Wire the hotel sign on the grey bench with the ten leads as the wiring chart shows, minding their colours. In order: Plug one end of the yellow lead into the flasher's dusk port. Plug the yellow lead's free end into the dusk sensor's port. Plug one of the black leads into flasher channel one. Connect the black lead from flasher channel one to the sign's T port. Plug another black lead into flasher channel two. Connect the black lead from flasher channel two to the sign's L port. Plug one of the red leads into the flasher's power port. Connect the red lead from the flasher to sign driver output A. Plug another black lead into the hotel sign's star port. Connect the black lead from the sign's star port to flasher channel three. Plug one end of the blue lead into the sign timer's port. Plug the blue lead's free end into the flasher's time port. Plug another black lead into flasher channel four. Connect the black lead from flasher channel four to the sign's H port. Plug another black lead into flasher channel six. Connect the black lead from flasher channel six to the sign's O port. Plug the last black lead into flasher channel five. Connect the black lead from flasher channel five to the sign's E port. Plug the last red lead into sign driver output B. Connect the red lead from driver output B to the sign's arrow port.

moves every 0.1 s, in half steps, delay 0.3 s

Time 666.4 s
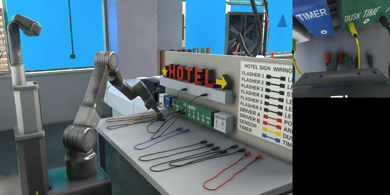C513 R522636692555582515527500404021e446538620

hold
R501496497
hold
hold
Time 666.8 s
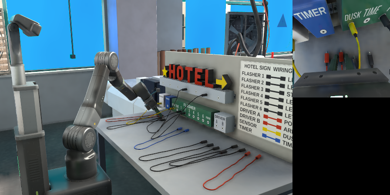C513 R522636692555582516527500404021e446538620

hold
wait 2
R494488496
R490476494
R483460493
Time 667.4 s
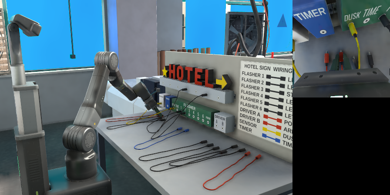C513 R522636692555582516527500404012e446538620

R478446491
R474430484
R476420474
R486420458498498501500
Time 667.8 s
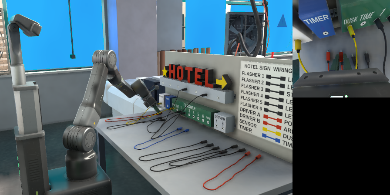C513 R519630691556582516527500404012e444536617

R497424444
R506428430500498500500
R510432421500496500500
R515434417500496500500
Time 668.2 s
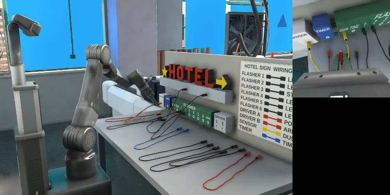C513 R515613684555582516528500404012e438528607

R517436416500496500500
R518442413
R519452411500498500500
R525462410500496500500
